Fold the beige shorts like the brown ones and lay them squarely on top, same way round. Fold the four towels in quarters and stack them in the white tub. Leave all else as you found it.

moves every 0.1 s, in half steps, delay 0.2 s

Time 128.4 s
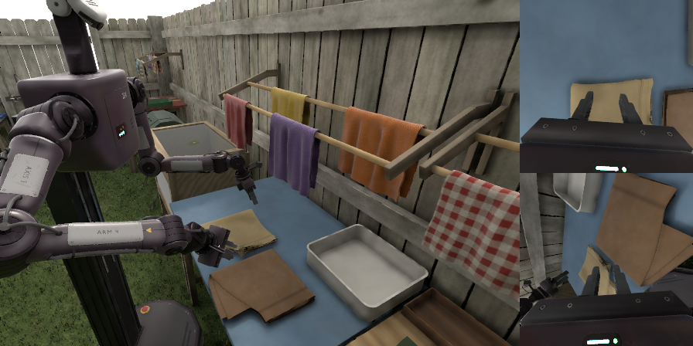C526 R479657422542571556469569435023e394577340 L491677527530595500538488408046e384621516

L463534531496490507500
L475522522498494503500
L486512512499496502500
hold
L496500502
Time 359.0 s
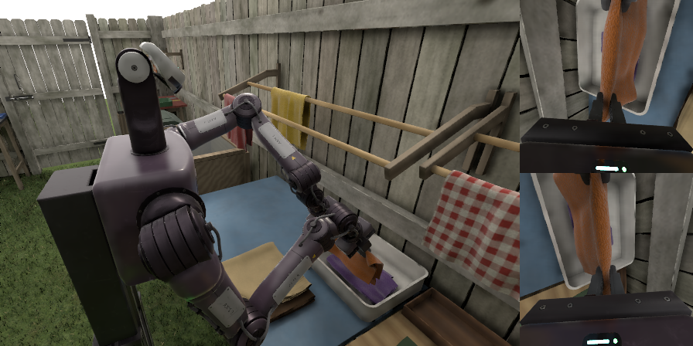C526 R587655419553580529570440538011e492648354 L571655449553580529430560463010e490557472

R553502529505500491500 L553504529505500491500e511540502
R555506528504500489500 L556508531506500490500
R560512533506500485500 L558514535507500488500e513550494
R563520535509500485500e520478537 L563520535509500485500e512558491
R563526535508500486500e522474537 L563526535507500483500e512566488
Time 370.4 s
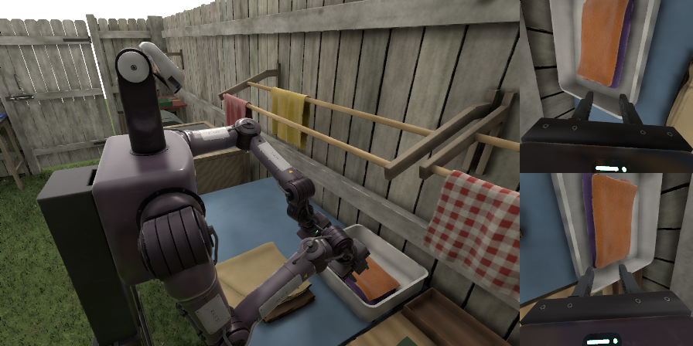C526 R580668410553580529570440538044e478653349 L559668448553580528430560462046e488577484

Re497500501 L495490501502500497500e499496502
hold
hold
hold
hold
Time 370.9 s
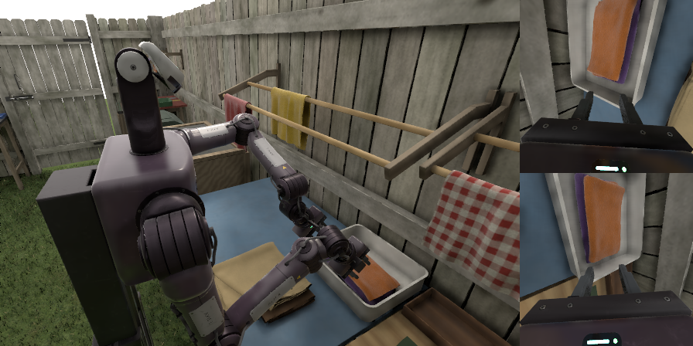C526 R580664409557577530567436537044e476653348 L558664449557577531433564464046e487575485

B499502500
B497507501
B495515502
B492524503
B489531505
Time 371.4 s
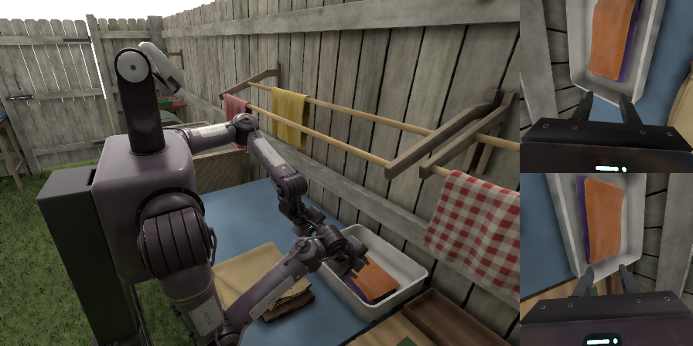C526 R578665411556577531567436537044e474653351 L556665450556577531433564464046e485575487

B486538506
B484544506
B482550507
L498498499 B480555508
B478559509
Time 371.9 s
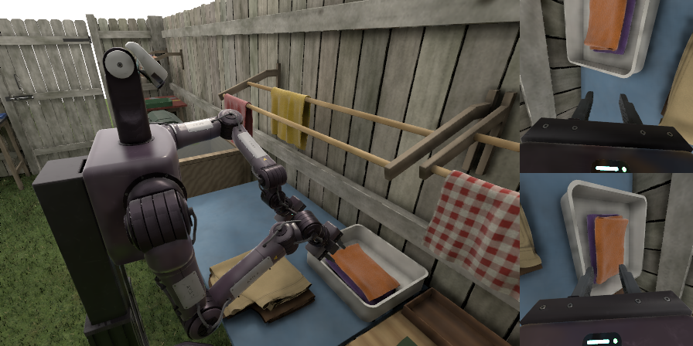C526 R561664432556577532566436538044e459653369 L538664471556577532434564462046e467574506

R496496502 B477561509
B476563509
B476565509
B476566509
B477565509
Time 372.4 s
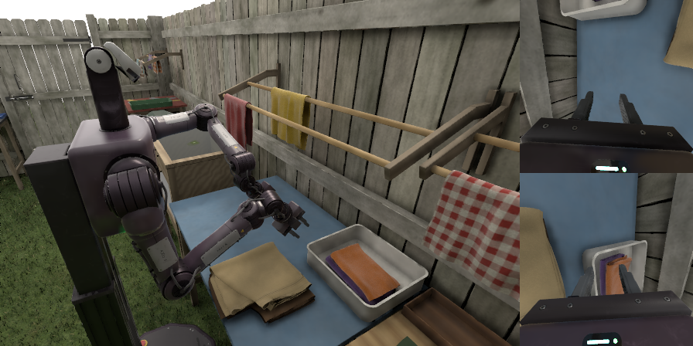C526 R535664463555577534565436541044e435653396 L511664501555577534435564460046e438575534

B477563509
B478559509
B479556508
B481552507
B483547507
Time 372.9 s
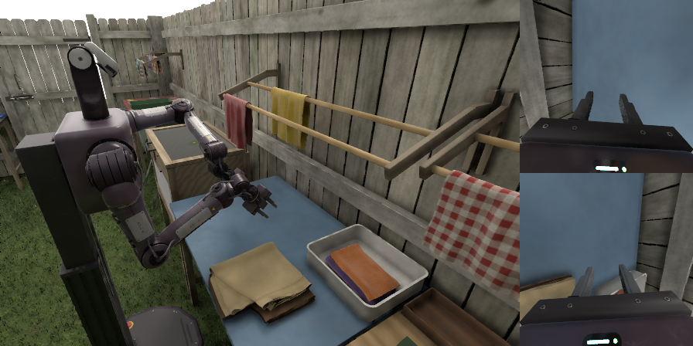C526 R507664494554577535564436543044e410653423 L482664531554577536436564457046e408575560

B485540506
B488533505
B490526504
B493519503
B496512501
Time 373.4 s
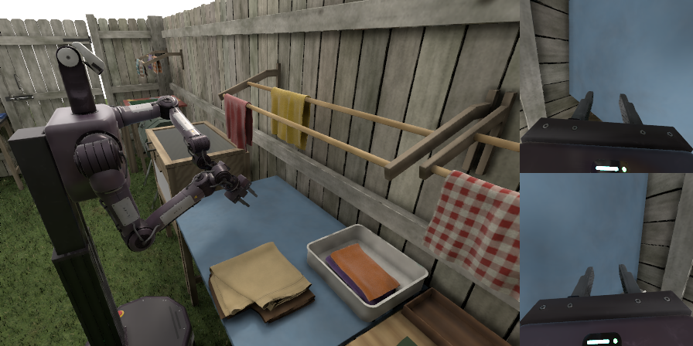C526 R490664512553577536563436544044e394653439 L464664549553577537437564456046e390575576

hold
hold
hold
hold
hold
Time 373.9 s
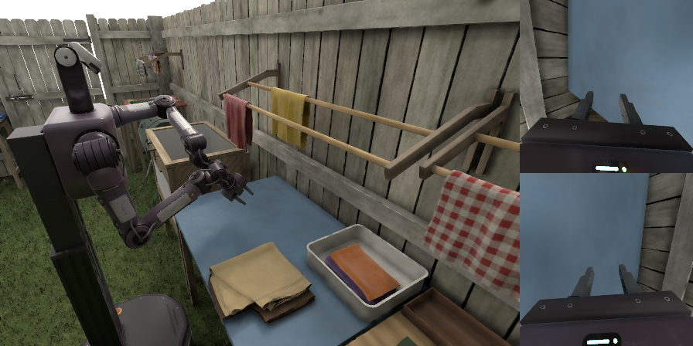C526 R488664514553577537563436544044e392653442 L462665551553577537437564456046e387575578

hold
hold
hold
hold
hold
R498496499 L498496499
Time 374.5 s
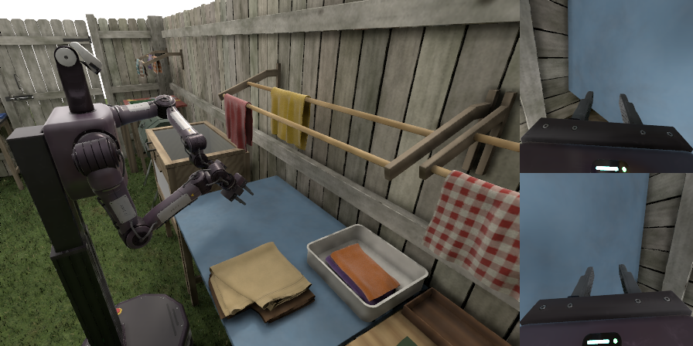C526 R488664514553577537563436544044e392653441 L461664551553577537437564456046e387575579

R497488501e502490504 L498488499e500492500
R497476501e502476504 L498476499e500478500
R497462498e502464504 L496462500e500466500
R497452498e507458504 L496452500e500458500
R498448499e507456504 L498448499e500456500
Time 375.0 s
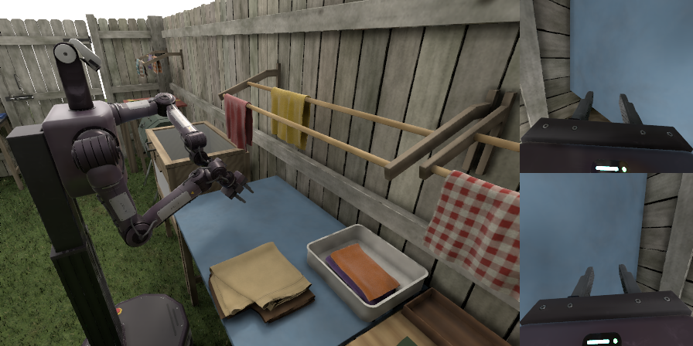C526 R488659514553577537563436544044e392649441 L462659551553577537437564456046e387570579

R498450499e506456506 L498452499e500458500
R498456499e503458507 L498458499e500460500
R498460499e501458505 L498460499e501462498
R498458499e502458504 L498456499e500460500
R498458499e502458504 L497458498e500460500
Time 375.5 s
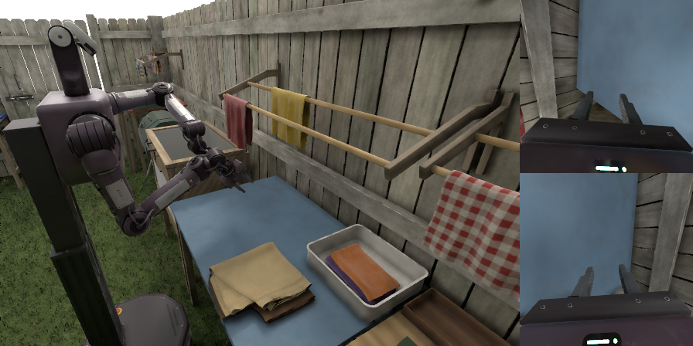C526 R488646514553577537563436544044e393637441 L462647551553577537437564456046e387558579

R498458499e502458504 L497458498e500460500
R498460499e501458505 L497458498e501462498
R498458499e501458505 L498458499e500460500
R496464500e500458504 L497464501e501462498
R496474500e497462505 L497474501e502470497
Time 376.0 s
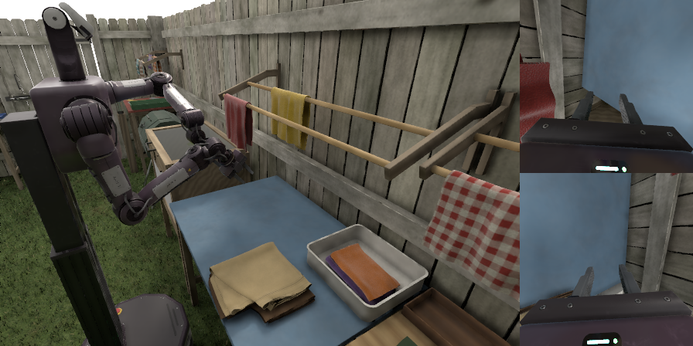C526 R488635514553577537563436544044e393625441 L462635551553577537437564456046e387546579

hold
R498496499
hold
hold
hold
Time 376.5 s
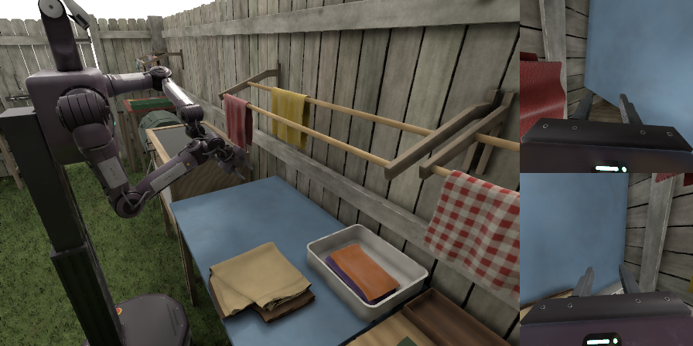C526 R488632514553577537563436544044e392621441 L462632551553577537437564456046e387543579

R485466521502502497500 L486466524502502497500
R473436542503504495500 L474436547503504495500
R468424551503506495500 L471426557503504495500
R469428552503506495500 L474428556503506495500e440458546
R472430546503504495500 L478430552503506495500e435460543
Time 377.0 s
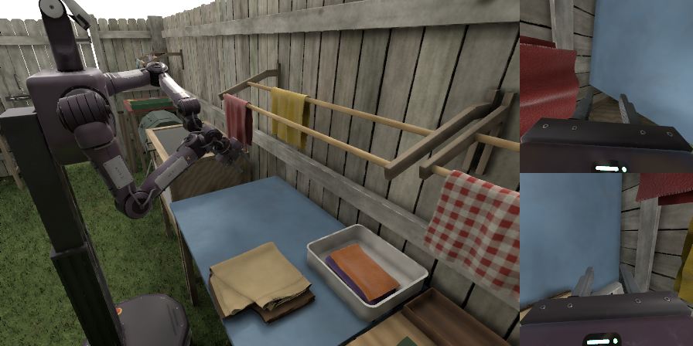C526 R483622521556575537562433541044e403619437 L458622559556574537438567459046e379536587

R476430541503504495500 L480432549503504495500e436466537
R478430538503504495500 L483432544503504495500
R480432534503504495500 L484432542503504495500
R479434532505504496500 L486432538503504495500
R481434528505504496500 L489432535503506495500
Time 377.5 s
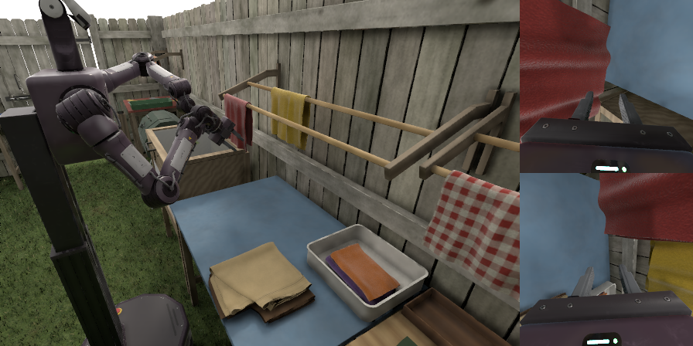C526 R477603533561570536560429537044e425608439 L453603573561570536440571463046e361527597

R483434525503504495500 L493434531503506495500
R487436522503504495500 L495438527503504495500e461482507
R490438520 L498438522
R493440517501500503500 L500438519502500501500
R495442516 L500440519500500504500
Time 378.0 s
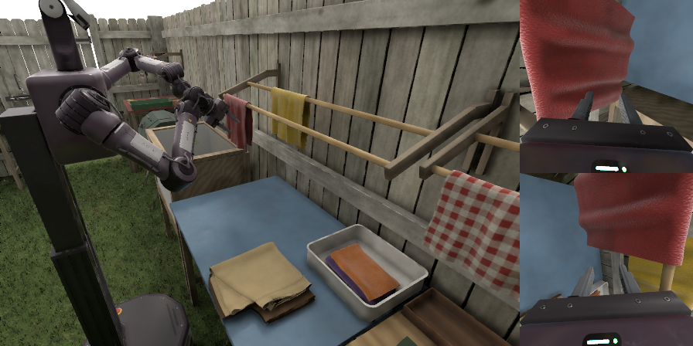C526 R474586540565567535559426532044e437597447 L451586582565567535441574468046e347523600

R499442518499500502500 L502442520
R502442520499500502500 L502442520499500502500
R505444519498500503500e505466550 L505444519499500502500
R509444517e506464545 L507444516499500502500
R512444514499500502500 L509446512499500502500
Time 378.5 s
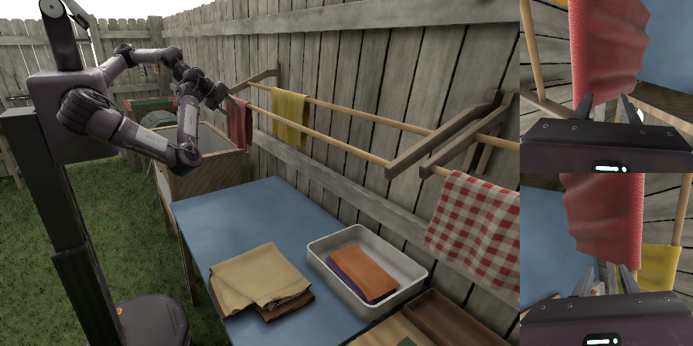C526 R474570546563569534561428533044e439589460 L452570588564569534439572467046e344519600

R514446511 L511446509498500503500
R515452509499500502500 L512450507e514476485
R510470503 L508468502
hold
R498498496
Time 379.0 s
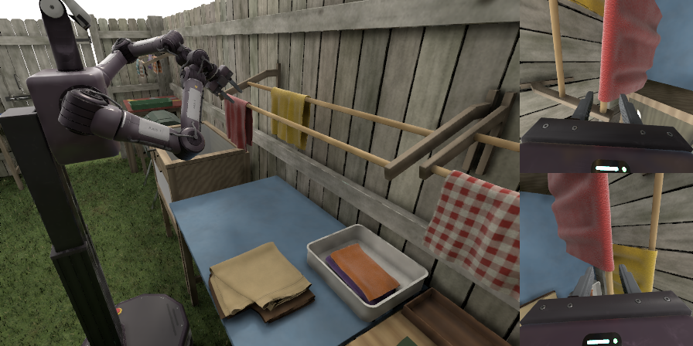C526 R478558550562571533562429534044e440581469 L455558591562571533438571466046e345514597

hold
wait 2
L500498496
R501500494 L501500494
hold
hold
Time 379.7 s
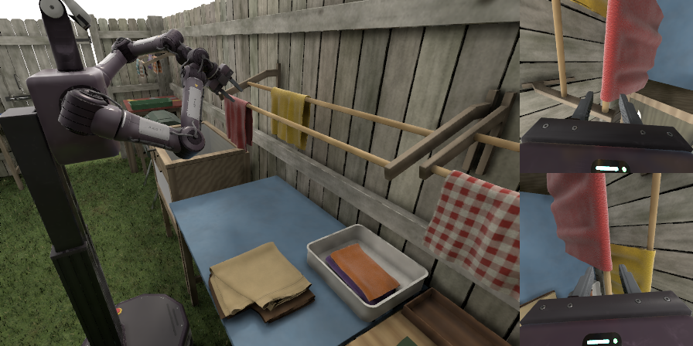C526 R478558550562571533562429534044e440581468 L456558591562571533438571466046e345514597

hold
hold
R504508500501500503500 L506508501499500502500
R513518505500500504500 L515518506498498503500
R518524508498500503500 L518524508500498504500
R520524510498500503500 L518524508500500504500
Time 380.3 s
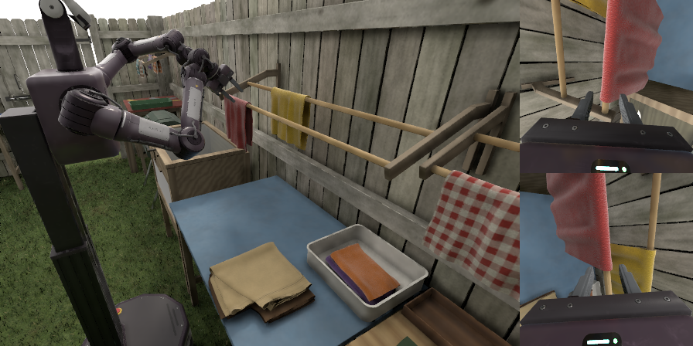C526 R479559550561571534563430534044e439582469 L457560592562571533437570466046e347514597

R517524510500500504500 L517522507498500503500
R514522508500500504500 L514522508498500503500
R510516503 L509516505
R504510500 L506510501
R504508498 L505508499500500500500
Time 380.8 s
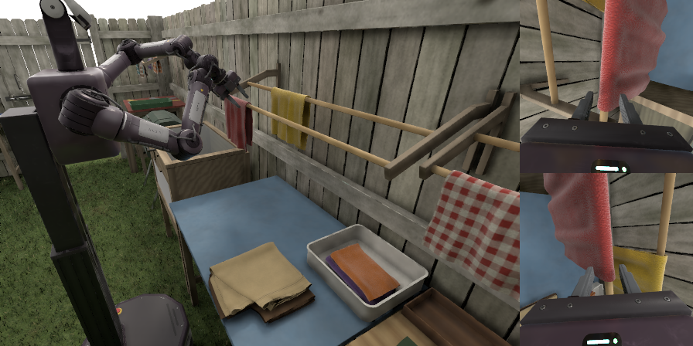C526 R484566554559574532566433535044e436584471 L462566595559574532435567464046e351516596

R505508499 L505508499
R507508500 L505508499
R506508501 L506506501
L503504499
hold
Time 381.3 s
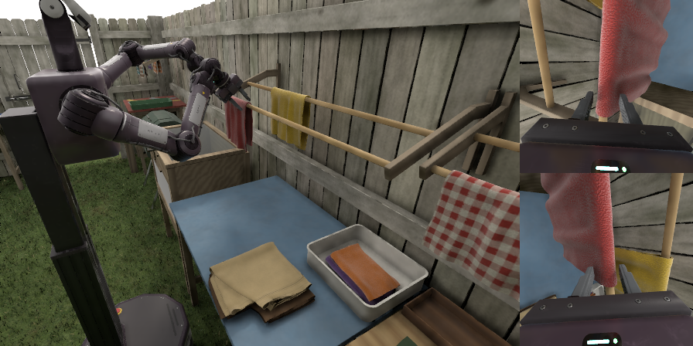C526 R486569555559574532565433535044e435585471 L464569596559574532435567464046e353517596

hold
hold
hold
hold
L499496497
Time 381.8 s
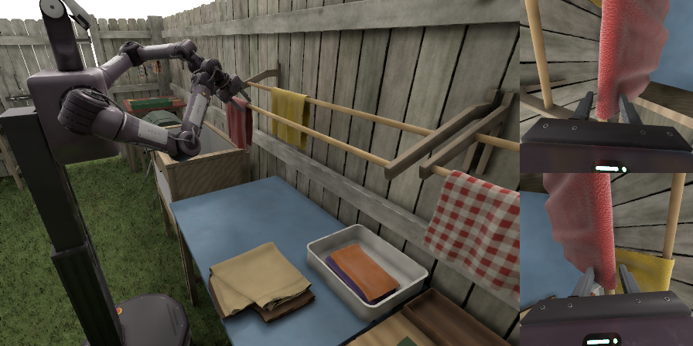C526 R486570555559574532565433535044e435585471 L464570596559574532435567464046e353517596

hold
hold
hold
R500496496500500500497 L499498495500500500497
L500496496
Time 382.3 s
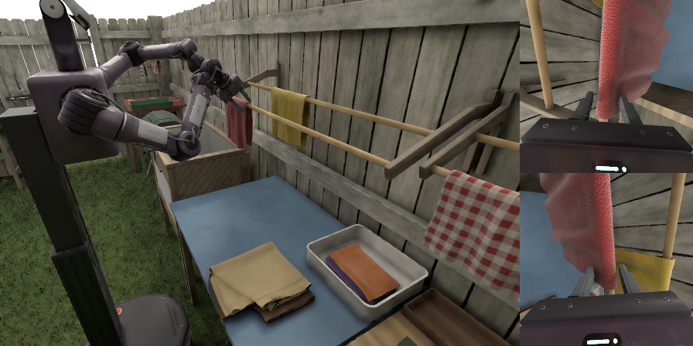C526 R486570555559574532565433535044e435585471 L464569597559574532435567464046e353517596

R501496498
L501496498
R500496496500500500497 L499496497500500500497
hold
R499498495500500500497 L498498496500500500497
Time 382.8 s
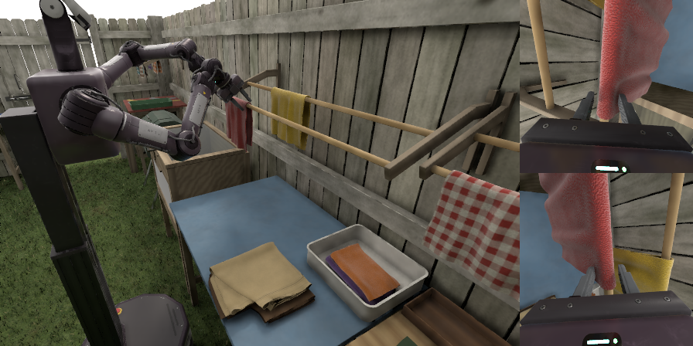C526 R487569556559574532565433535038e435585472 L465569597559574532435567464040e353517596

hold
R498498496500500500497 L499498497500500500497
hold
R499498497500500500497 L499498495500500500497
hold
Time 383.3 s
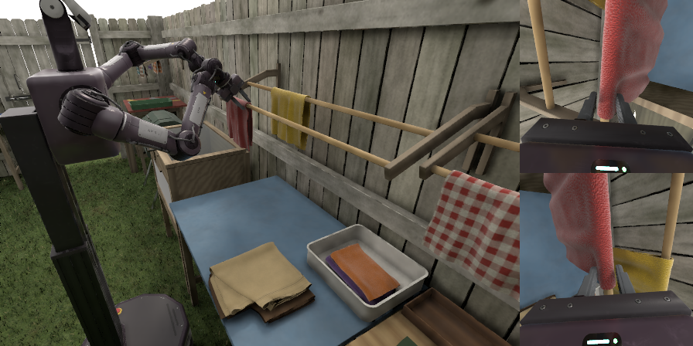C526 R487569555558575532566433535032e435584472 L464569597558575532435567464034e353517596

R498498496501500498497 L498498496500500500497
hold
R500498496502500501497 L499498497501500498497
hold
R499498497500500500497 L499496497500500500497
